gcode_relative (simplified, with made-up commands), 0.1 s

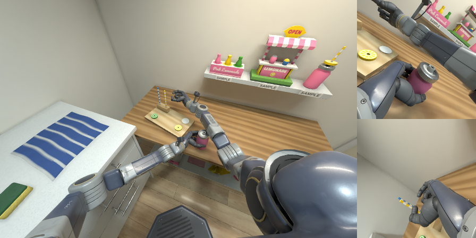R 751 -194 169, 48 88 -1, 88 -48 0, 15, tips 17 26 106, 17 68 107, 6 44 74, -10 40 66, -21 39 60. L 425 -281 57, -30 -89 -35, -95 32 0, 57, tips 16 -11 124, 21 -83 125, 4 -84 125, -12 -84 122, -28 -80 109. Base. Head -19 47. Camera 110 -27 641, 65 -22 -73, -32 -95 0

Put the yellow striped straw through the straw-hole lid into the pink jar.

T1 G91 G1 X0.5 Y1.4 Z0.4 A0.0 B0.0 C0.0 S15.2
T2 G91 G1 X0.1 Y0.3 Z0.1 A0.0 B0.0 C0.0 S42.3
